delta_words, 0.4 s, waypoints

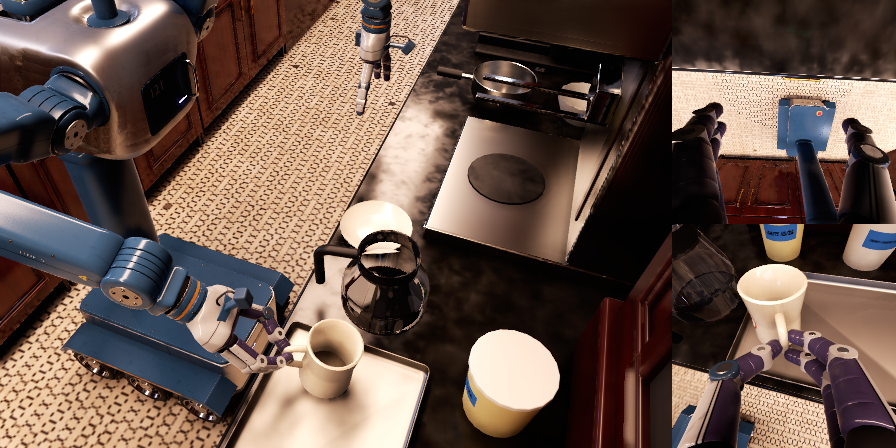R -77 698 411, 74 67 -8, -11 0 -99, 2, tips 0 -10 145, 12 11 147, -12 7 146. L 85 659 1044, 0 100 0, -37 0 -93, 126, tips 0 75 145, 12 -74 147, -12 -74 147. Camera 785, 1 72 69, 100 -1 0

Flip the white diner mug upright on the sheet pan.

R up 8 tipaway 0 close 2t500526484i500476487m500480489 L right 0 tipaway 0
